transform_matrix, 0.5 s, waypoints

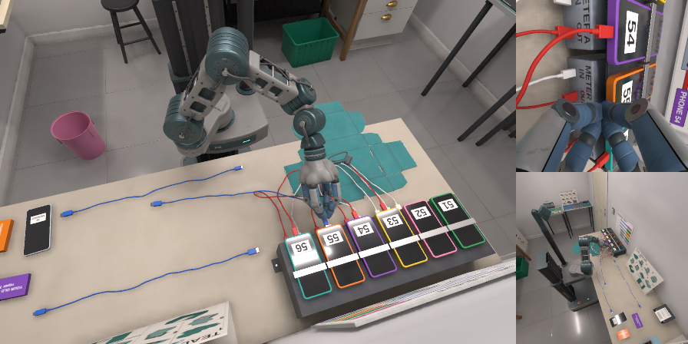R 557 220 934, 76 -1 -65, 45 -71 54, 0, tips 0 -8 158, 9 0 158, 0 9 158, -10 0 159. Base. Camera 779 -65 1668, -47 17 -86, 29 96 2
matrix: 0.467 0.447 0.763 0.557 0.701 -0.713 -0.012 0.220 0.538 0.540 -0.647 0.934; gripper: 0.000; thumb: 0.000 -0.008 0.158; index: 0.009 0.000 0.158; middle: 0.000 0.009 0.158; ring: -0.010 0.000 0.159
base: 0.000 0.000 0.000

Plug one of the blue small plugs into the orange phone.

matrix: 0.464 0.443 0.768 0.566 0.699 -0.715 -0.009 0.219 0.545 0.541 -0.641 0.935; thumb: 0.000 0.023 0.136; index: -0.034 0.000 0.121; middle: 0.000 -0.033 0.122; ring: 0.033 0.000 0.122
